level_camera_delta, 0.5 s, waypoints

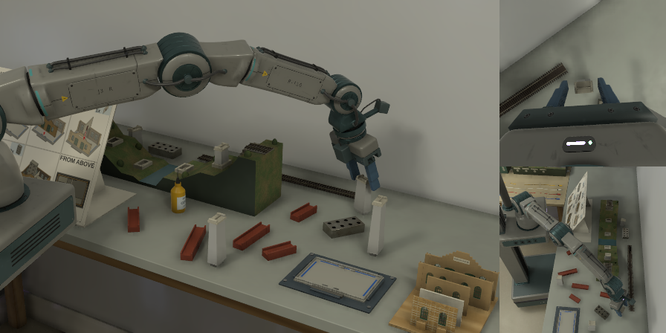R 268 706 1571, 32 93 18, 52 -1 -85, 57. Camera 788, 1 40 92, 100 -2 0

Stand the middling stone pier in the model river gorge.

R500500500500500500466
